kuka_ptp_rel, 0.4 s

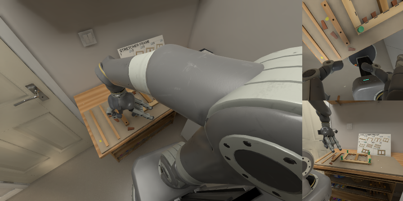R joints -7 -12 16 130 -18 74 107, 352 135 169, -1 -2 -100, -26 -96 3, 47, tips 0 -37 160, 30 124 158, 0 34 160, -30 124 158. Torso joints 707. Camera 12 130 690, 59 -22 -78, -35 -94 0

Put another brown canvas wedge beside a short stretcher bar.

PTP_REL {A1 0.21, A2 4.30, A3 1.05, A4 4.42, A5 2.39, A6 -10.45, A7 4.72}
GRIP(48.0)
